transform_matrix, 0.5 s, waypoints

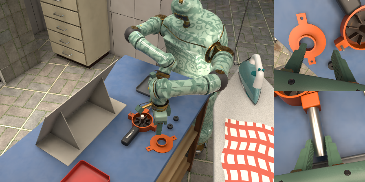R 561 177 839, 53 18 -83, 33 -94 0, 24. L 695 354 899, 0 0 -100, -53 -85 0, 50. Base. Camera 1200 868 1722, -46 -60 -66, -79 61 0
right matrix: 0.781 0.329 0.532 0.561 0.274 -0.944 0.182 0.177 0.562 0.004 -0.827 0.839; gripper: 0.024
left matrix: 0.847 -0.531 0.003 0.695 -0.531 -0.847 0.003 0.354 0.001 -0.004 -1.000 0.899; gripper: 0.050
base: 0.000 0.000 0.000

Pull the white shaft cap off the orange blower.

right matrix: 0.780 0.327 0.533 0.561 0.272 -0.945 0.182 0.177 0.563 0.003 -0.826 0.840; gripper: 0.000
left matrix: 0.380 -0.925 0.003 0.692 -0.925 -0.380 0.007 0.257 -0.005 -0.006 -1.000 0.916; gripper: 0.040
